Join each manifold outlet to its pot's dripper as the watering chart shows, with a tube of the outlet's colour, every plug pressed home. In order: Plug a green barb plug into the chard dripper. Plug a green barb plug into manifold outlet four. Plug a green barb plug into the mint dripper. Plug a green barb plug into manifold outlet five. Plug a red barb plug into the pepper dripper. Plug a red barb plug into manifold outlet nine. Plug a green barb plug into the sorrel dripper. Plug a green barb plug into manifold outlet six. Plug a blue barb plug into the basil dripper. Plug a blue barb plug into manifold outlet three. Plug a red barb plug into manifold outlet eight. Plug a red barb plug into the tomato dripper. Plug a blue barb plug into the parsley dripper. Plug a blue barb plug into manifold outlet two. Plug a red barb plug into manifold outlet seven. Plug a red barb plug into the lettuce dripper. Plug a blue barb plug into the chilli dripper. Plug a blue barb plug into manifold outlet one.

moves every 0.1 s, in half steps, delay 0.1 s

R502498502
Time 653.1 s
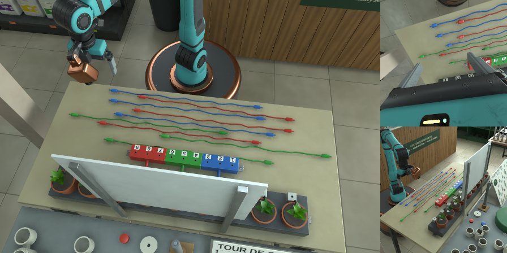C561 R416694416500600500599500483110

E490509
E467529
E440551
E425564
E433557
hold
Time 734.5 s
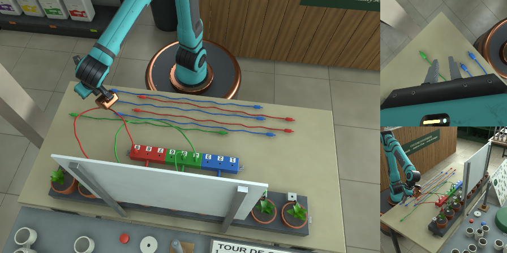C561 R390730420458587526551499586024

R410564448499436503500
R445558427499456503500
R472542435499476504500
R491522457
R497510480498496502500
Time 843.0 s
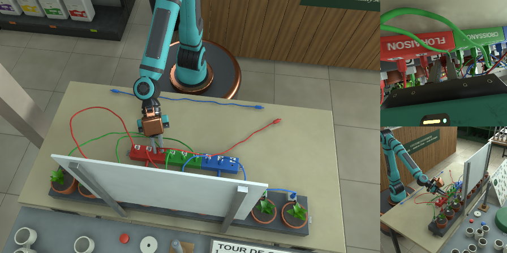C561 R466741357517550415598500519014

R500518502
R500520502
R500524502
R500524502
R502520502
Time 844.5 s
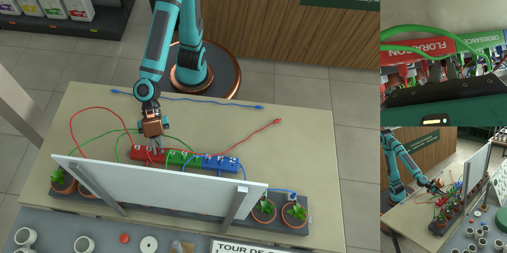C561 R466743357517550415598499519014

hold
R500498502500500500500
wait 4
R502498502500500502510
hold
R502498502
R500498502500500500500
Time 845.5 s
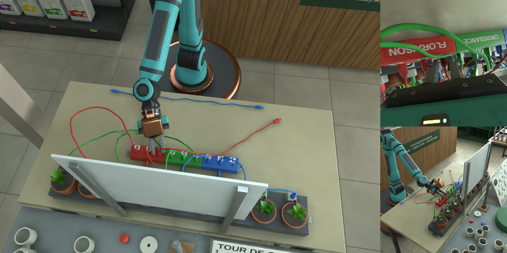C561 R466743357517550415598499519024

R498486510502500502500
R497462528
R497428536503500505500
R498398532504500503500
R501386518510498502500
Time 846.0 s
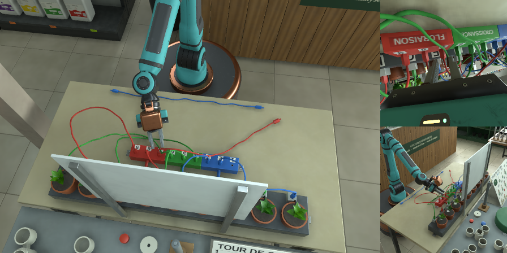C561 R466733362516551416598500519024

R502390513516498503500
R503400525526500505500
R502408551533500507500
R505424587543500509500
R509448626557500512500
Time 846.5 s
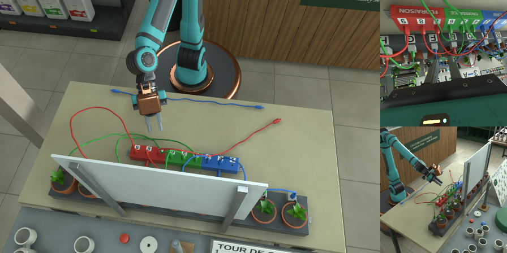C561 R466712370515567428598500520024

R528476641567504514500
R560498625571512513500
R591514587569522510500
R616524547568530508500
R628530520568536503500
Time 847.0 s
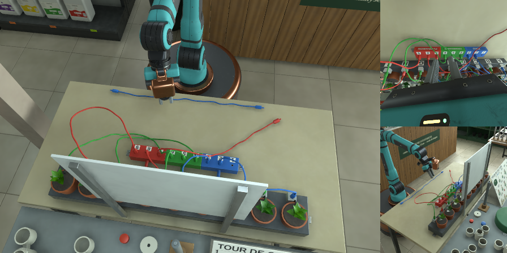C561 R480711393503595468600500509024

R640534506570540498500
R644538502570546494500
R648538505570552490500
R650538506565556483500
R651538510561560478500
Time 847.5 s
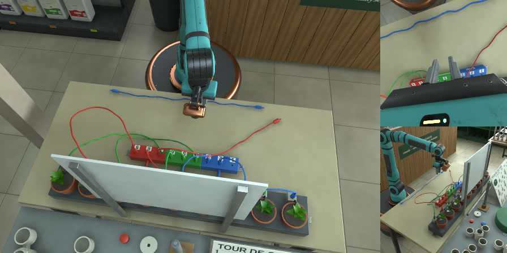C561 R510718394504598517596501472024

R655538512553564474500
R661538517544566474500
R666534517530568476500
R669532519517568482500
R669528519507566489500
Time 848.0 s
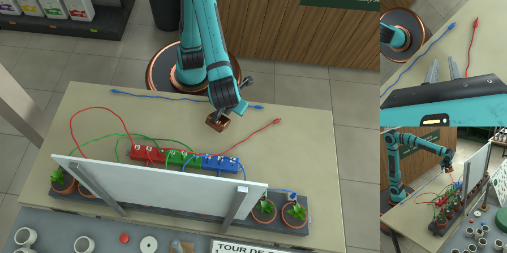C561 R545726396533588535571501430024

R668526520500560494500
R665530518498554496500
R659538516498548496500
R643548514500538496500
R613554511500526496500
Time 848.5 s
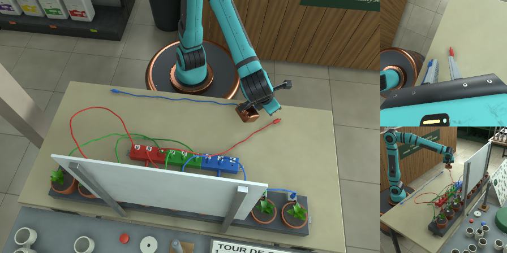C561 R579734399545587519539500408024

R577550509500514496500
R543534506
R520516503
R508506503
R501502503500502500500
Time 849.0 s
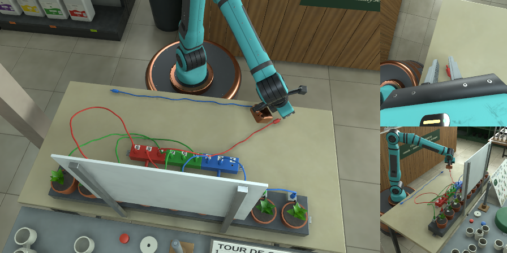C561 R590741400547587517533500406024

R499500502
hold
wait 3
R497496503
hold
hold
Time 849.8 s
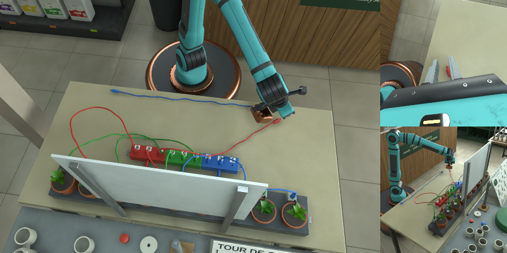C561 R590742400547587516533500405024

hold
R481506493500492500500
R465514484500484500500
R453532477500478500500
R455542478500478500500
R468548488
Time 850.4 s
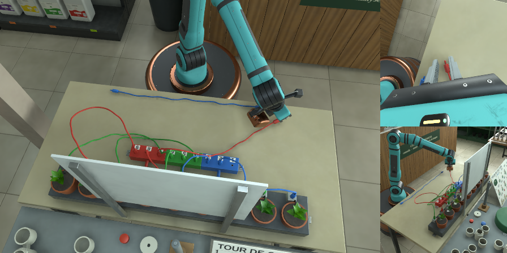C561 R584745397545587521541500409024

R484546497
R495534502500498500500
R497520501
R497508501
R499502502500500500475
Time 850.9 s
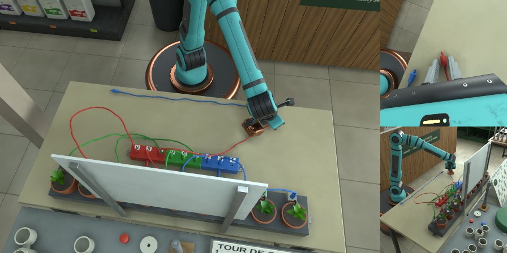C561 R581754396544587523546500411024

hold
hold
hold
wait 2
R497466505497500501500
R493430510496498503500
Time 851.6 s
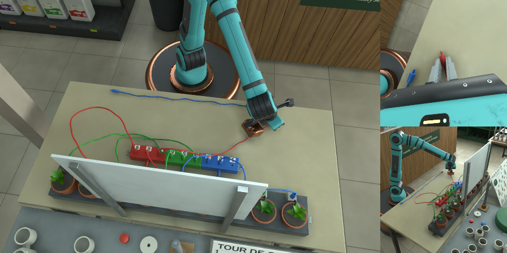C561 R581753396544587523545500411013

R475392523492494512500
R451378529489490521500
R420384510484484530500
R393394478478482536500
R375410449474478541500
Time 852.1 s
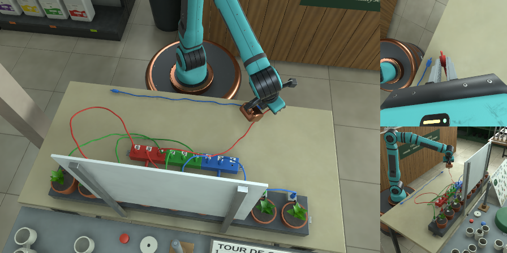C561 R570730398529594517553499415013

R367420434470478545500
R364422429465476549500
R363422426461474551500
R362422427455472551500
R365424421452470551500
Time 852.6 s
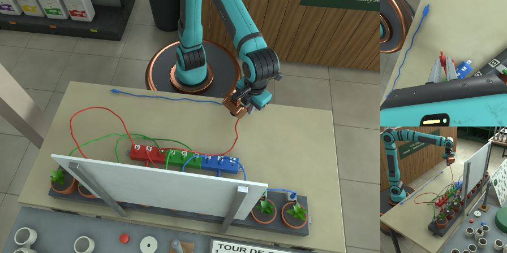C561 R541713383493600493568500426013

R373432408448470550500
R386440388446470548500
R407456365445470544500
R428470350445472540500
R445484341445472537500
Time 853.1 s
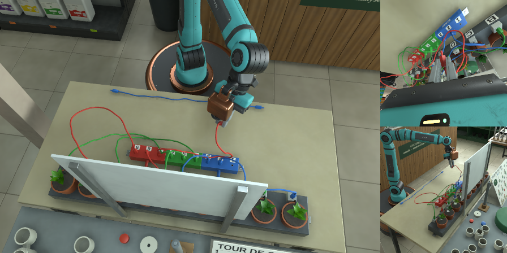C561 R517701358468582453582500443013

R453496340447474532500
R459524350452476526500
R463556369458480522500
R475596411467484515500
R487620453476488510500
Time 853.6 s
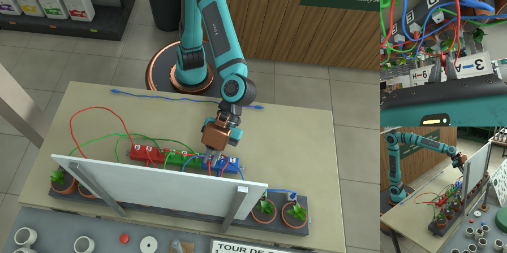C561 R508708327464555425590501457013

R496618487
R499600498
R499564503
R499532503
R499510503
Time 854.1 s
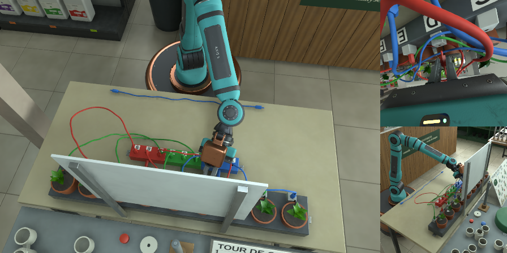C561 R508728325465550421591500460013

hold
hold
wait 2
R496500502
R496504502
R496508502
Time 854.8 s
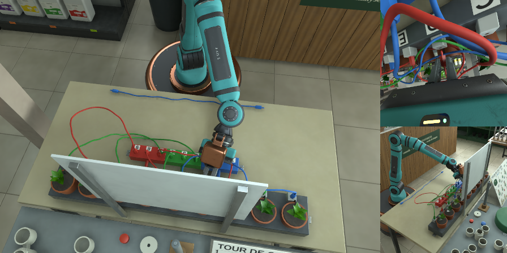C561 R508728325465550421591500460013

R498510501
R499510503
R499512503
R499512503
R499514503
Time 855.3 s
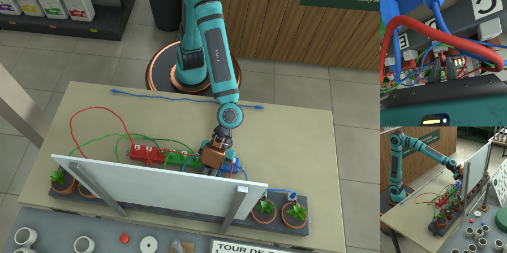C561 R508731325465550421591500460013

R499516503
R499516503
R499518503
R499522503
R499524503
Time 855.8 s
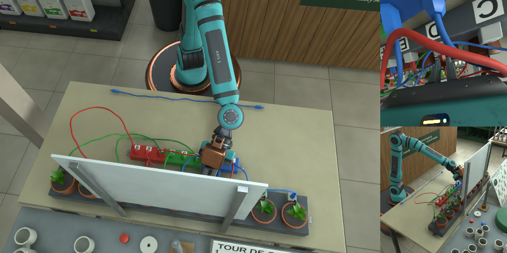C561 R508733325465549420592500460013

R499520503
R498518501
R498514501
R498508501
R499504503
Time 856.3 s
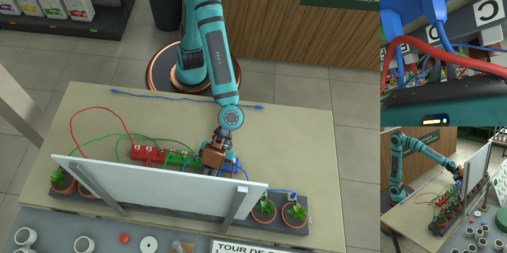C561 R508733325465548420592500460013

R499500503
hold
hold
R499496503500500500500
hold
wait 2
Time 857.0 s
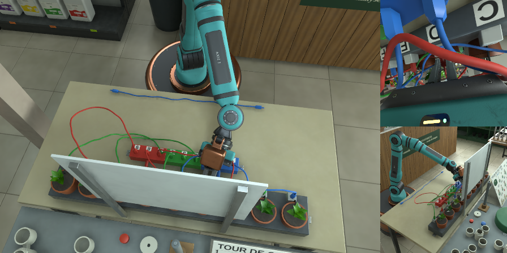C561 R508733325465549420591500460013

R499496503500500500512
hold
hold
R504480514502500499500
R511452530
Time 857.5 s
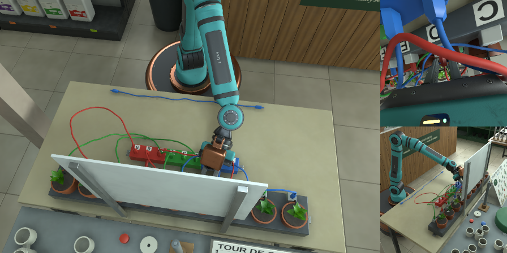C561 R508733325465549421591500460025

R513408540504504498500
R509372535509508496500
R507352536519518489500
R509352549531528481500
R520382586540540473500
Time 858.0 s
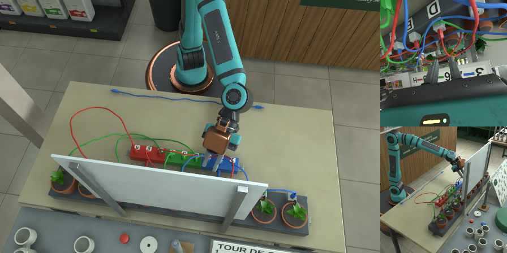C561 R510707333461559429587500451025

R528424624549548465500
R537468650552554459500
R536494658551556451500
R544516651547558447500
R551532641542558444500
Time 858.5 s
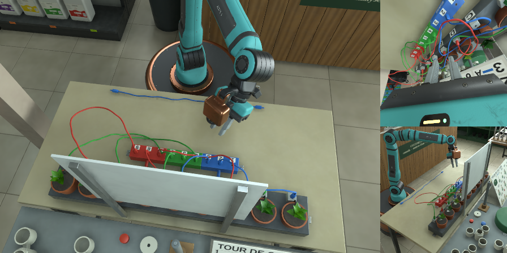C561 R518699363466589471562498422025

R566552629539558441500
R576568617534558438500
R587582608528558436500
R595590604522556433500
R601594603516554434500
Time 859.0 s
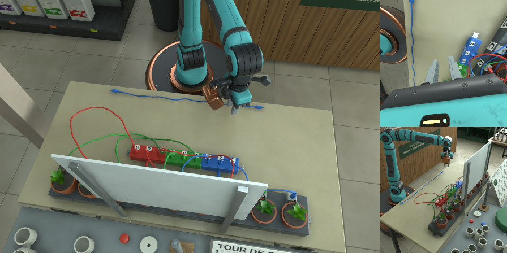C561 R536714388506600500523499403025

R603594601511552437500
R602596597505548444500
R599598592502542450500
R586592580498532462500
R568582562499520476500
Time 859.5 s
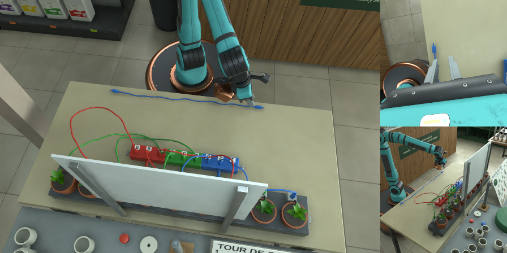C561 R558734408545589495490500401025

R543560542499512488500
R523538523
R508516511
hold
hold
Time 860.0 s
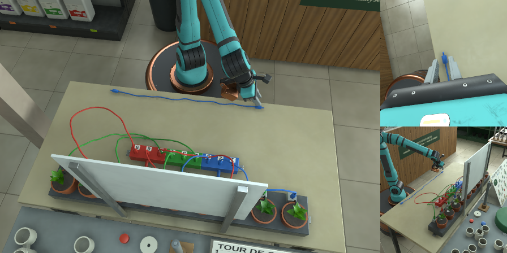C561 R564742414549587492484500401025

R498500502
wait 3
R504520501
R508540501
R510556500
R506550499
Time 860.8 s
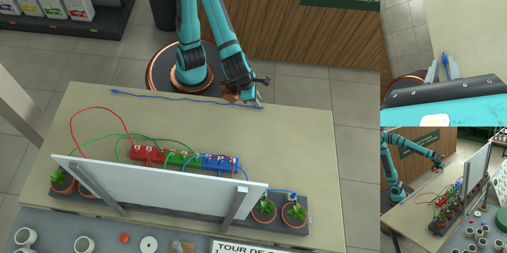C561 R565748413549587492484500401025

R502538500
R498522502
R498508502
R498502502500500500475
hold
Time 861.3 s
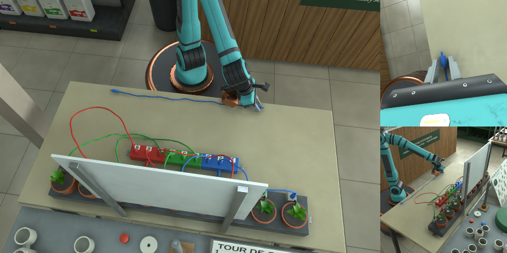C561 R566754413549587492484500401020

hold
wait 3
R500462500500498502500
R497424496501494506500
R486382478501484518500
R471370456502474530500
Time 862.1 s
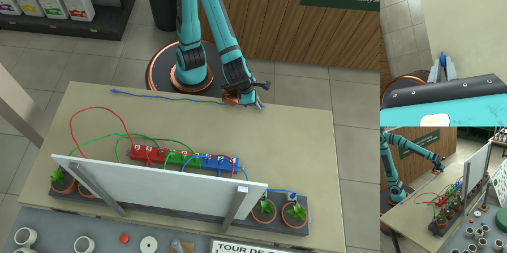C561 R565746413547588494486500401014

R456374423501466540500
R444386400500460548500
R437396385495454556500
R435402379492450562500
R435406376485446565500
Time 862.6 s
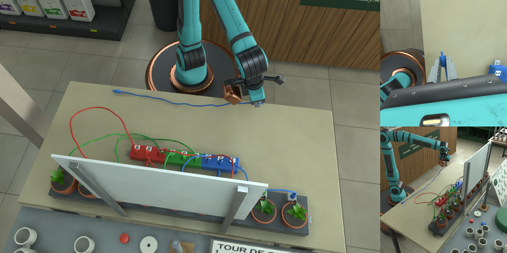C561 R555721394517599502515499401014

R439412374479446565500
R443424370473444565500
R449436368468444563500
R455454361461442559500
R459466356456442555500
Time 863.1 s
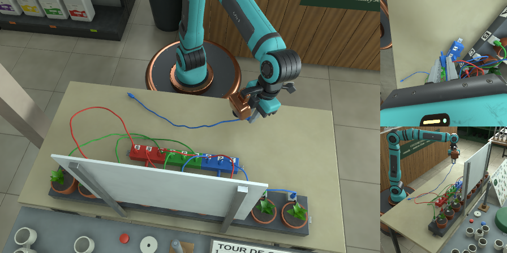C561 R543704366472594482554500416014

R461480347450442553500
R463490343446444548500
R462514343445446541500
R464544355449450533500
R474588395459460525500
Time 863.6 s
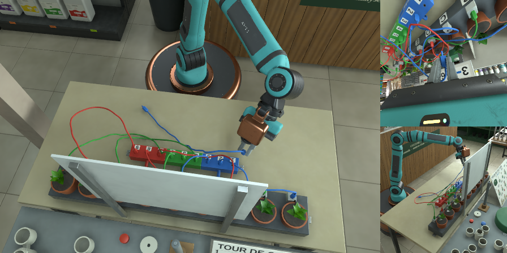C561 R534702332459566437583500445014

R485620441470470516500
R496626480
R499606498493492503500
R498568505
R498536505
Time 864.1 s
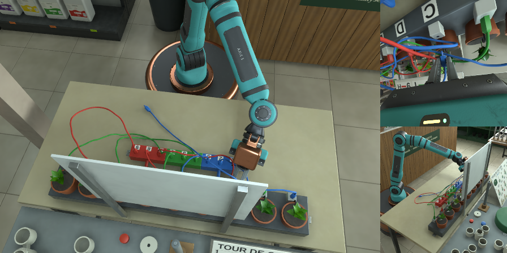C561 R532725321465550421591500459014

hold
hold
hold
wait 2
R499500503
R499504503
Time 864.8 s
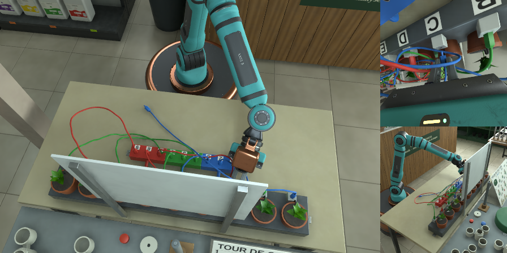C561 R532728321465550421591500459014

R499508503
R499510503
R499510503
R499510503
R499510503
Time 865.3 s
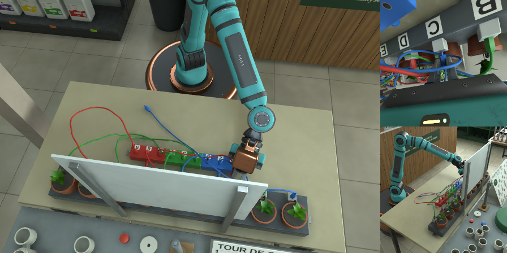C561 R532731322465550421591501459014

R501514502
R501516502
R501516502
R499518503
R498522501
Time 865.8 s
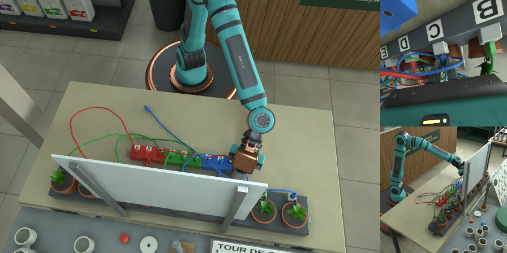C561 R532732322464549420591500459014

R498524501
R501520502
R501518502
R501514502
R500510500
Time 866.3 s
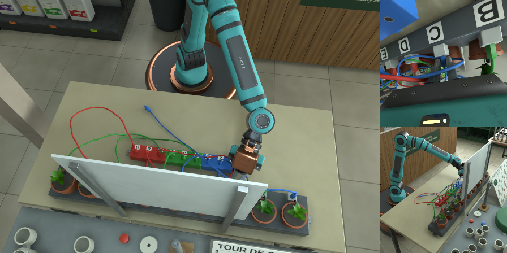C561 R532733322464548420591500459014

R498504501
R499500503
hold
hold
R499496503500500500500
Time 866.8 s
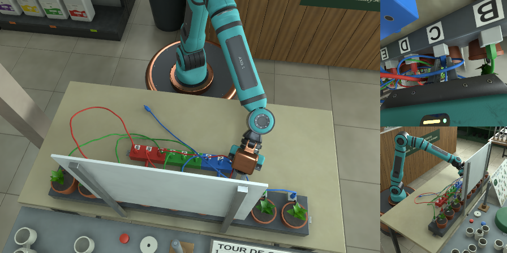C561 R532733322464549421591501459014

hold
hold
hold
R499496503500500500510
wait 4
R504480514501498497500
R511456530
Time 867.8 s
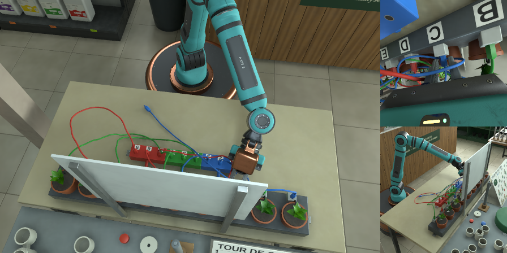C561 R532733322464550421591501459024

R514414537503498497500
R510378533505496498500
R508356534511490495500
R508352544518484492500
R519376577526478489500
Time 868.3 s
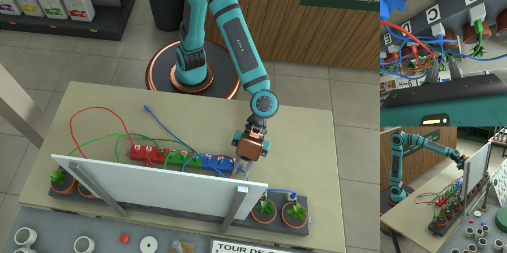C561 R534712328469554422593500463024

R530412613532474490500
R540454645538470489500
R538482662543466491500
R514504663549464492500
R478520659552462494500
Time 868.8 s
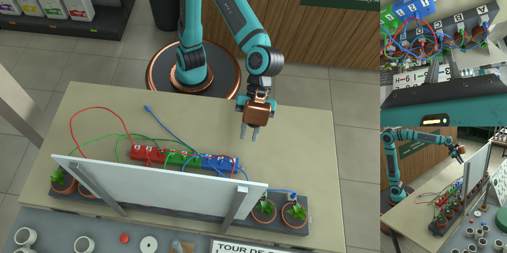C561 R541697355488575435599501483024

R435532642554460497500
R397540621556460499500
R376548602558458503500
R365552594558458507500
R361552593557458510500
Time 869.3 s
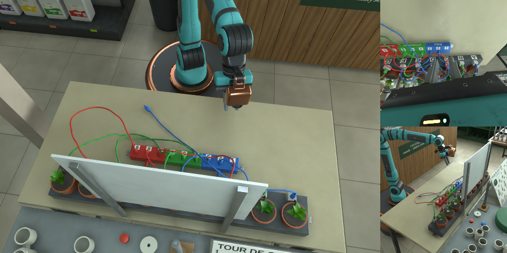C561 R524705383504595469599500515024

R358552596556460516500
R358552596555462520500
R360552598552462523500
R361552598548462525500
R360552599545464527500
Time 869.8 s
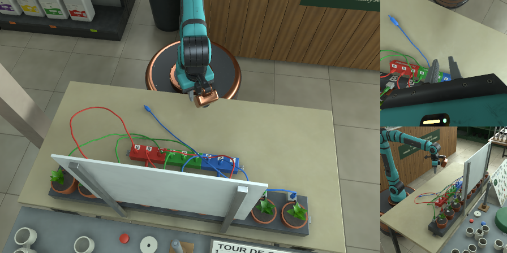C561 R495716403497600508590500544024

R361552600542468527500
R360550600537470527500
R361548599531472526500
R364546593527476525500
R381544571520482519500
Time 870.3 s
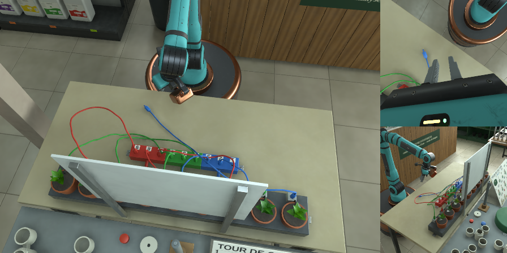C561 R465728424475592531576499565024

R407542533514488515500
R439532507
R467520497
R486508500
hold
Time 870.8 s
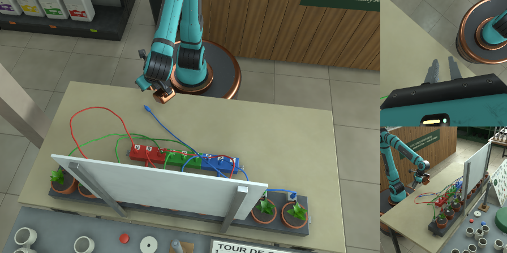C561 R449735430466587536572499570024

hold
R499498501
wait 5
R501500501
hold
hold
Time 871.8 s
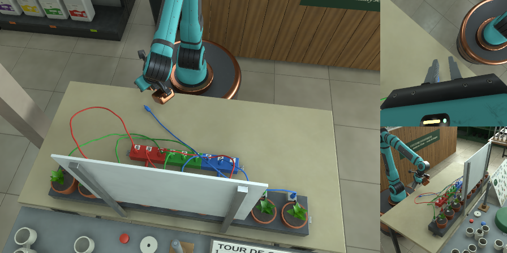C561 R449735430465587536572500570024

hold
R503508483
R504522462500502500500
R506536436
R506542428500504500500
R507550429
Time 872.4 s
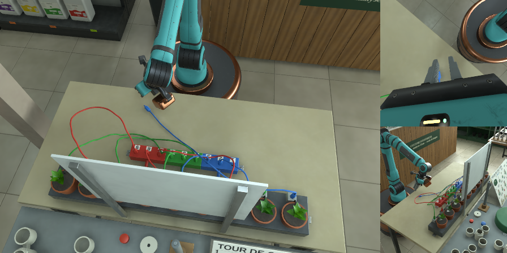C561 R450740423466587536572500569024

R507556440
R504558460
R502552483
R500538497
R500522503
